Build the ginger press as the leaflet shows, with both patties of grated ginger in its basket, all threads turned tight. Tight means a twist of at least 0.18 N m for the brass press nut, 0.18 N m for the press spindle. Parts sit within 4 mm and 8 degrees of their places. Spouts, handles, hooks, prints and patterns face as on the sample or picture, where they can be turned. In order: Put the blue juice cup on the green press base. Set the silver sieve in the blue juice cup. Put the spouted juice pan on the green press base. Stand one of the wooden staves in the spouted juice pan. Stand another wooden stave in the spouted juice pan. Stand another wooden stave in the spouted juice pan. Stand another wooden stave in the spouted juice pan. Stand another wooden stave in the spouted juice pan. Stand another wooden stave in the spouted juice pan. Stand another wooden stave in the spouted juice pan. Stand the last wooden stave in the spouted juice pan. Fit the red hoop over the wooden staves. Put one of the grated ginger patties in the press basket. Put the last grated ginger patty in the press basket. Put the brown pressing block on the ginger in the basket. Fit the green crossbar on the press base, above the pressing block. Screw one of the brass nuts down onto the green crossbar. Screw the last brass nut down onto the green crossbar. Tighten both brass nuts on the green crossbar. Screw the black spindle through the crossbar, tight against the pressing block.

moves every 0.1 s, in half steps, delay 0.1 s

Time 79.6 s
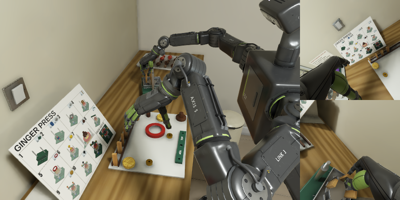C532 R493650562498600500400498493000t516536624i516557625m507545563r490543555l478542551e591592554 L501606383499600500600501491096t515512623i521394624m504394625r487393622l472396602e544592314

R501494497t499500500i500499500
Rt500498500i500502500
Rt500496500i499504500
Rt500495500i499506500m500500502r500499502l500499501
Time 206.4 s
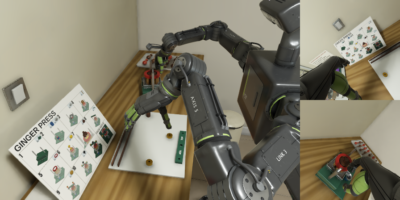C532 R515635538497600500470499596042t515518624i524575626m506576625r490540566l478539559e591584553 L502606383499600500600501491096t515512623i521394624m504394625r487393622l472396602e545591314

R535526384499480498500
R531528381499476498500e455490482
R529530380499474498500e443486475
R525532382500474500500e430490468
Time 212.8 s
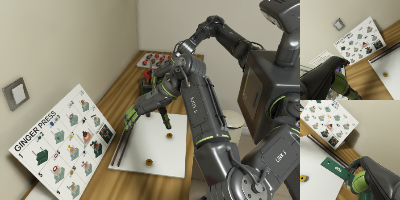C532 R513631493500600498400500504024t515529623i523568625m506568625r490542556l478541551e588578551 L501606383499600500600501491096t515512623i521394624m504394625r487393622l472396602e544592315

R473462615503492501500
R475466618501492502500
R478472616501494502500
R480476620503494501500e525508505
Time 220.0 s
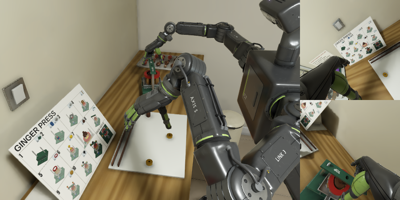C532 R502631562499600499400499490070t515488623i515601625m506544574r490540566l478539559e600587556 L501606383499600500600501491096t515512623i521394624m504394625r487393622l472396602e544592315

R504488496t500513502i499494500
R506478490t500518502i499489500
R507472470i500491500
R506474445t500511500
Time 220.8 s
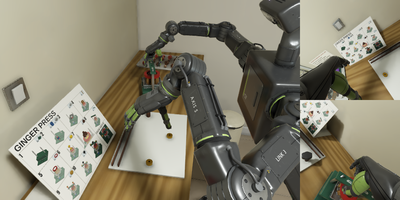C532 R503627539499600500400499490032t515516625i515581626m506544574r490540566l478539559e602585556 L501606383499600500600501491096t515512623i521394624m504394625r487393622l472396602e544592315

R499518379t501507499i501491499m500500499r500500499
R499520379t500501500i500496500m501500500r500501500
R500524381t501508498i501489498m500500499r500500499
R500524381t501521495i502476494m500500497r500500497l501500498
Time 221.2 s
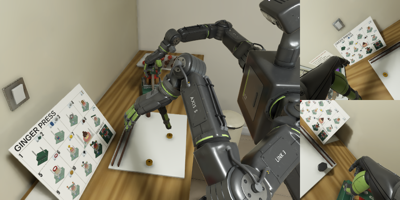C532 R503633513499600500400499490022t515521624i515573625m507544574r490540566l478539559e594582554 L501606383499600500600501491096t515512623i521394624m504394625r487393622l472396602e544592315

R501524383t500499500i500501500m500500501r500500501l501500500
R501526383r500500501e426474470
R499528384m500500502e417476461
R499530384l500500501e410482451
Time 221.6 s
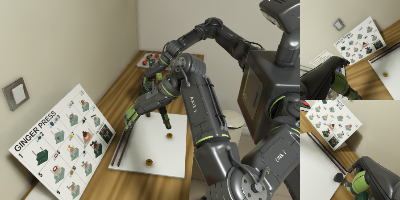C532 R503639487499600500400499490021t515522624i516572625m507544574r490540566l479539559e578577547 L501606383499600500600501491096t515512623i521394624m504394625r487393622l472396602e544592315

R499532384e408490443
R500532386t500499500e408498434
R500532386e411504426
R498532386498498501500e415510417
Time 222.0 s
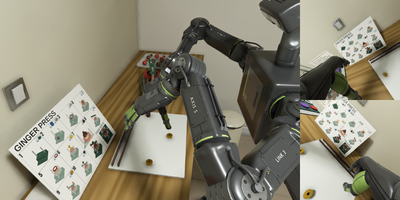C532 R502646462499600500400499490024t515520624i516574625m506544574r490540566l479539560e558576532 L501606383499600500600501491096t515512623i521394624m504394625r487393622l472396602e544592315

R499538388e421518410
R500538390500500500500e427524405
R499542388e434530401
R497542392e445534396
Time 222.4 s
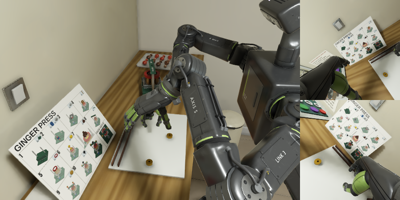C532 R502656437500600500401500489024t515520624i516574625m506544574r490540566l479539560e542581511 L501606383499600500600501491096t515512623i521394624m504394625r487393622l472396602e544592315

R498544395e456536401
R499544404e467538404
R499536422
R499530440
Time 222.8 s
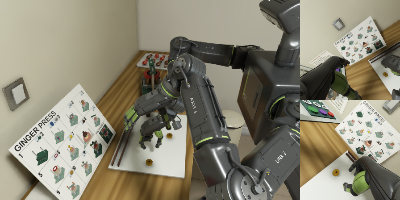C532 R501665415500600500401500489024t515520624i516574625m506544574r490540566l479539560e534589490 L501606382499600500600501492096t515512623i521394624m504394625r487393622l472396602e544592315

R499522462
R501514479
R501504493
R502500499
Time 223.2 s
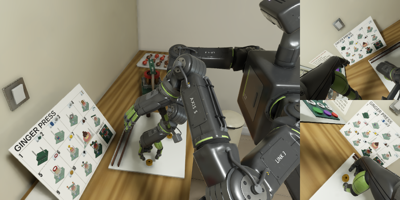C532 R501669409500600499401500490024t515520624i516574625m506544574r490540566l479539560e533593484 L501606383499600500600501491096t515512623i521394624m504394625r487393622l472396602e544592315

hold
hold
hold
hold
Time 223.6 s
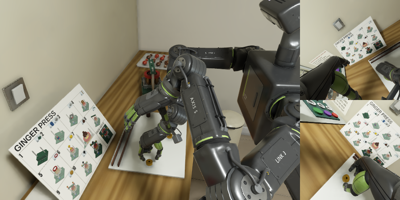C532 R501669409500600499401500489024t515520624i516574625m506544574r490540566l479539560e533593484 L501606383499600500600501491096t515512623i521394624m504394625r487393622l472396602e544592315

R502498504
R501498506
R503498505
hold
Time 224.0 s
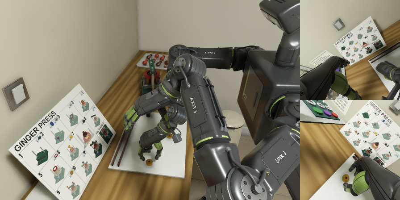C532 R501669410500600499401500489024t515520624i516574625m506544574r490540566l479539560e533593485 L501606383499600500600501491096t515512623i521394624m504394625r487393622l472396602e544592315

hold
R502498504500506500500
R502500504500512500500
R499502503500522500500
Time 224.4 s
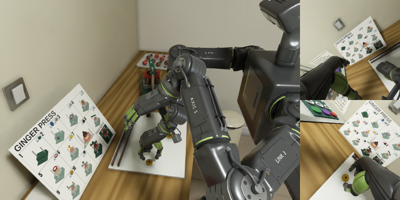C532 R501669410500600499400500494024t515520624i516574625m506544574r490540566l479539560e533593484 L501606383499600500600501491096t515512623i521394624m504394625r487393622l472396602e544592315

R499504503500528500500
R500506504500528500500e498506474
R500508504500524500500
R500514504500514500500
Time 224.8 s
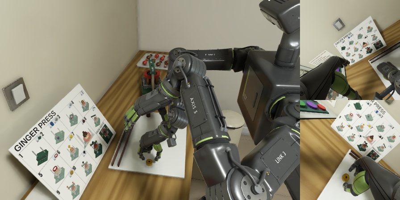C532 R500671411500600499401500514024t515520624i516574625m506544574r490540566l479539560e533595479 L501606382499600500600501491096t515512623i521394624m504394625r487393622l472396602e544592315

R501522502t500503500i500496500
R502522504t500505499i500495499l500500499
R503514501t500503500i500497500l500499500
R503506501t500506499i500494499l500500499
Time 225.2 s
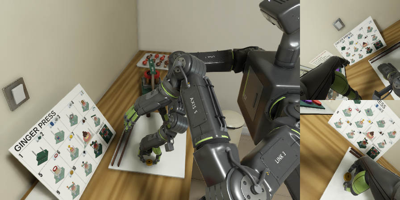C532 R500676411500600499401500516018t515524624i516570625m506544574r490540566l479539559e533598478 L501606383499600500600501491096t515512623i521394624m504394625r487393622l472396602e544592315

Rt500498501i500502501l500500501
Rt500507499i500493499m500500499r500500499l500501499
Rt501511498i501489498m500500497r500500497l501500497
Rt501518495i502482495l501500497
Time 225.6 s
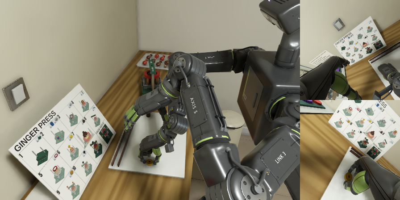C532 R500676411500600499401500516013t515527624i516566625m506544573r490540565l479539558e533598478 L501606383499600500600501491096t515512623i521394624m504394625r487393622l472396602e544592315

Rt500501500i500498500m500500501r500500501l500500501
Rt501509498i501491498m499500500r500501500l500500501
Rt501517496i502484495m500500497r500501498l500501498
Rt502519495i503482494m500500497r500500497l501500497
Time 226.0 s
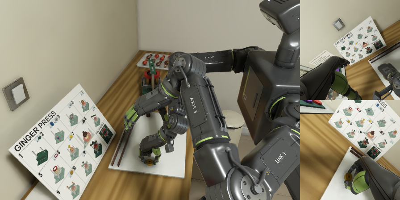C532 R500676411500600499401500516012t515528624i516565625m506544571r490541564l479539558e533598478 L501606383499600500600501491096t515512623i521394624m504394625r487393622l472396602e544592315

Rt502520494i503480494m500500497r500500497l501501498
Rt502520494m500500497r500500497l500501498
Ri502480493l500500498
Rm500500497r500500497l500500498
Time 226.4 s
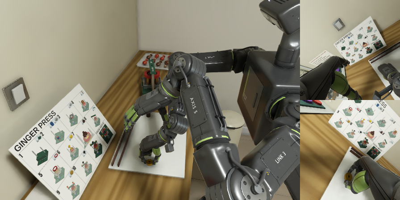C532 R500676411500600499401500516011t515529624i516565625m506544567r490541560l479540554e533598478 L501606383499600500600501491096t515512623i521394624m504394625r487393622l472396602e544592315

Rm500500497r500501497l500501498
hold
R503490501
R502478504m500501498r499501499l500501498
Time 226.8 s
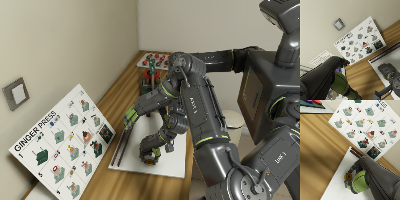C532 R500676411500600499401500516011t515528624i515565625m506544564r491542557l478541552e533598478 L501606383499600500600501491096t515512623i521394624m504394625r487393622l472396602e544592315

R502466517
R504460534
R505456558500498500500e506462560
R505452580500496500500e512454577
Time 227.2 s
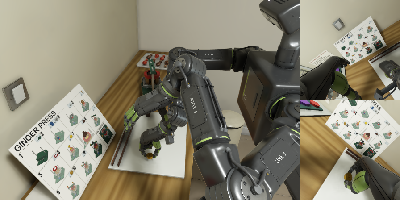C532 R500668418500600499401500515012t515528624i515565625m506545563r490542556l478542551e534592487 L501606383499600500600501491096t515512623i521394624m504394625r487393622l472396602e544592315

R504450597500494500500
R505452607500494500500
R502450611500494500500e544462610
R501454612500494500500e554462603
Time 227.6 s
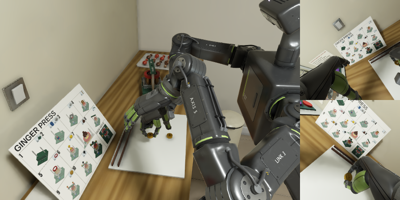C532 R500657440499600499401500511012t515528624i515565625m506545563r490542556l478542551e541583510 L501606383499600500600501491096t515512623i521394624m504394625r487393622l472396602e544592315

R501454612500492500500
R501454612500492500500
R501454612502494499500
R501456612502494499500e583484579
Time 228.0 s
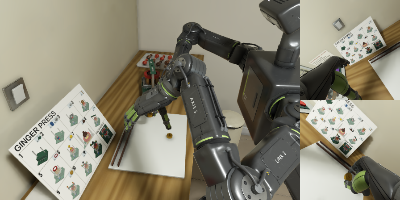C532 R500647465499600499400499505012t515528624i515565625m506545563r490542556l478542551e556578532 L501606383499600500600501491096t515512623i521394624m504394625r487393622l472396602e544592315

R500456610500492500500e588486572
R500456610500492500500
R502458611500494500500
R501458612500492500500
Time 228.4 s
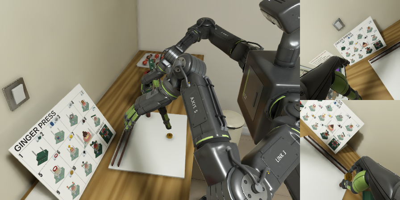C532 R500638489499600499400499500012t515528624i515565625m506545563r490542556l478542551e576578546 L501606383499600500600501491096t515512623i521394624m504394625r487393622l472396602e544592315

R501460612502492499500
R502460611502492499500e568512528
R506460614500492500500e560512521
R508462613500490500500e553512516
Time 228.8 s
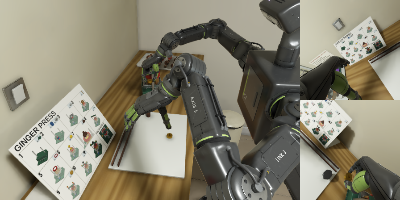C532 R500630514500600498400500494012t515528624i515565625m506545563r490542556l478542551e592581553 L501606383499600500600501491096t515512623i521394624m504394625r487393622l472396602e544592315

R508468608503490501500
R510474600503492501500
R514482585502492499500t501521493r500501499
R513492565502494499500
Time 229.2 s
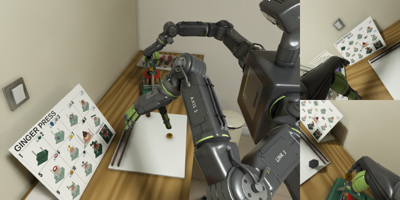C532 R501625537500600499401500487011t515528624i515565625m506545563r490542556l478542551e600584555 L501606383499600500600501491096t515512623i521394624m504394625r487393622l472396602e544592315

R514500540
R512504519500498500500
R507502505
hold
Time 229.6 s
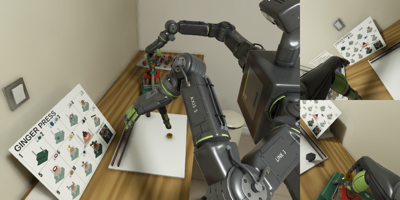C532 R503626543500600499401500486011t514528624i515565625m506545563r490543556l478542551e602586556 L501606383499600500600501491096t515512623i521394624m504394625r487393622l472396602e544592315

hold
R501498497
hold
R503500496501500502500
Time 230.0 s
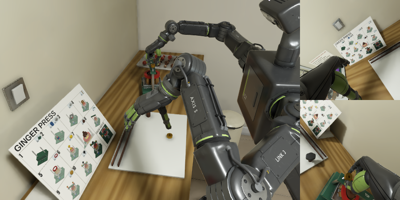C532 R503626543500600499401500486011t514528624i515565625m506545563r490543556l478542551e602586556 L501606383499600500600501491096t515512623i521394624m504394625r487393622l472396602e544592315

R501504493
R501508493503500501500
R502508495
R503508496
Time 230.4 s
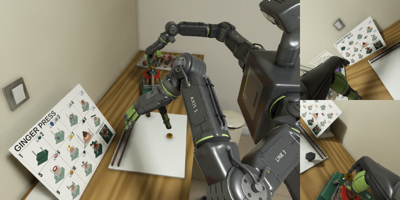C532 R503628542499600500401499486011t514528624i515565625m506545563r490543556l478542551e602587556 L501606383499600500600501491096t515512623i521394624m504394625r487393622l472396602e544592315

R502510499
R502512499
R502512499
R503508496
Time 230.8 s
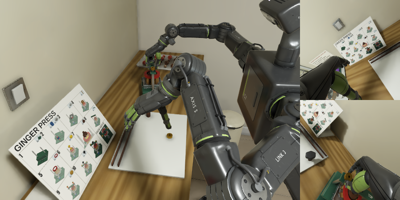C532 R503631542499600500401499486012t514528624i515565625m506545563r490543556l478542551e602587556 L501606383499600500600501491096t515512623i521394624m504394625r487393622l472396602e544592315

hold
R502502499
hold
hold
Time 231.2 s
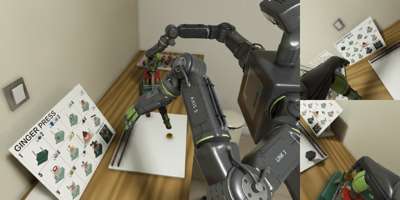C532 R503631542499600500401499486011t514528624i515565625m506545563r490543556l478542551e602587556 L501606383499600500600501491096t515512623i521394624m504394625r487393622l472396602e544592315

R502500499500508500500t502519494i503482494
R502500499500520500500
R504498498500538500500t502518495i503484495
R504498498499552498500
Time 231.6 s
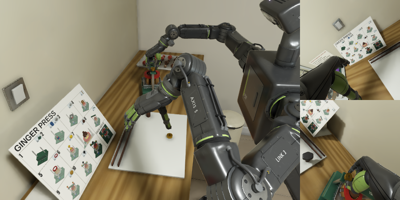C532 R503631542499600500400499501012t514528624i515565625m506545563r490543556l478542551e603587556 L501606383499600500600501491096t515512623i521394624m504394625r487393622l472396602e544592315

R504498498499558498500t503517495
R504498498500558500500t503513497i502488497e485484497
R504498498500544500500t501504499i500496499
R504498498501528497500t500499500i499501500
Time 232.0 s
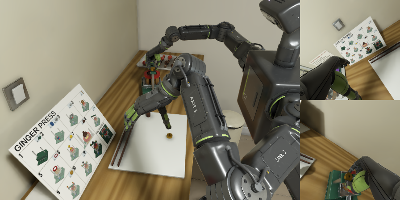C532 R503631542499600499408500539012t513528624i516566625m506545563r490543556l478542551e600585556 L501606383499600500600501491096t515512623i521394624m504394625r487393622l472396602e544592315

R504496498497514490500t500497500i499503500
R505494497492504484500t500494500i500504500
R504492498488500477500t501492500i500506499m500499505r500498504l500498504
R500490500486500473500i500506499m500498507r500499504l500499503
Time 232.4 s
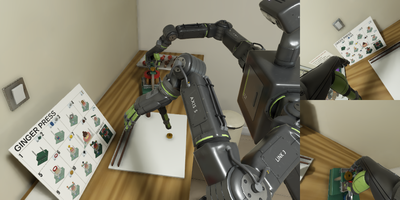C532 R504630542511599494411512545020t513523624i516572625m506544563r490543556l478542551e595582554 L501606383499600500600501491096t515512623i521394624m504394625r487393622l472396602e544592315

R501490497487500475500m500498508r500498507l501498506
R504492498490498480500t501499500i500501500m500500506r500500504l500499502
R511494504495500489500i500499501m500501505r500500504l501498504
R518496509498500496500i500498501r500500502
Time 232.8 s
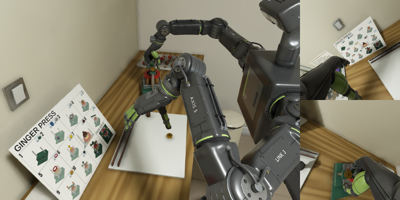C532 R505629542525596487414529543025t514520624i515577625m506543572r490541563l478539556e590580552 L501606383499600500600501491096t515512623i521394624m504394625r487393622l472396602e544592315

R525498510i500496500r500500502l501499503
R527498504r500500502
R527496495i500493500r500500501
R524496486r500499501l500501501
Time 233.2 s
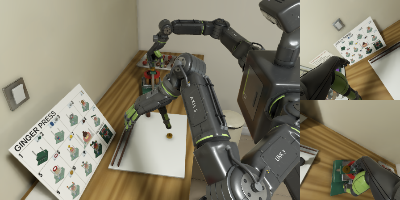C532 R510629544526596487414529543025t515520624i515576626m506544574r490541565l479538559e594582554 L502606383499600500600501491096t515512623i521394624m504394625r487393622l472396602e544592315

R519496479i500494500
R514496475i501495499
R507496470
R500498464i502496499
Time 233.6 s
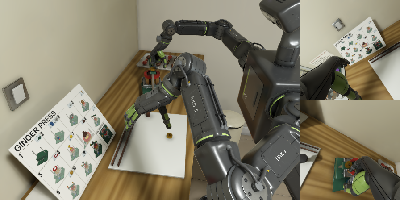C532 R514629541525596487415529544022t515520624i514570625m506543574r490540566l479539560e597582555 L502606383499600500600501491096t515512623i521394624m504394625r487393622l472396602e544592315

R489500470i501500500
R482500478i501503501e478486493
R478500489i500504501e478482491
R479498497i500505501
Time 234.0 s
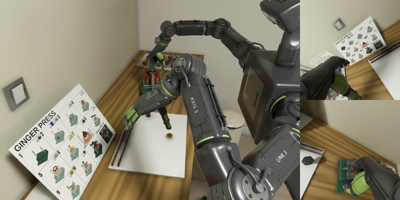C532 R510629535526596487414529543021t515520624i516568625m506544574r490540566l479539560e592580553 L501606383499600500600501492096t515512623i521394624m504394625r487393622l472396602e544592315

R479498504i499507501
R480498510i499507500
R486498516
R490498521i498504500
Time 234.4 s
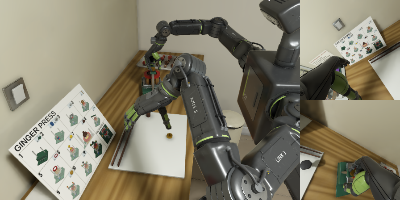C532 R505629537526596487414529543024t515520624i516574625m506544574r490540566l479539560e589579552 L501606383499600500600501491096t515512623i521394624m504394625r487393622l472396602e544592315

R498498523
R507498523
R514498520
R517498516i500497500
